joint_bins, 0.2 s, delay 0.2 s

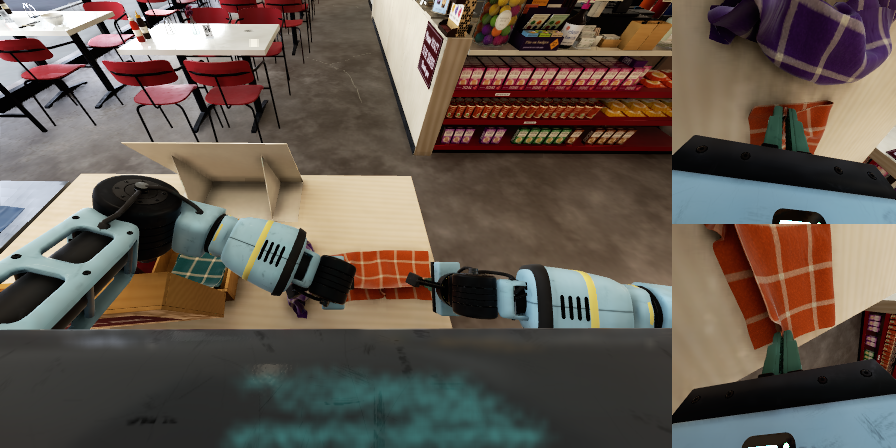R joints 65 57 -98 124 19 -67 -3, 382 -244 28, 50 0 -86, 86 -1 50, 2. L joints 86 10 -116 105 -136 73 21, 380 5 28, 38 0 -92, 92 0 38, 7. Torso joints 504. Base. Head 0 52. Camera 107 0 623, 62 0 -78, 0 -100 0

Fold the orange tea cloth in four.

127 128 128 128 128 128 129 3 128 128 128 130 129 128 127 10 128 128 128 128 128 128
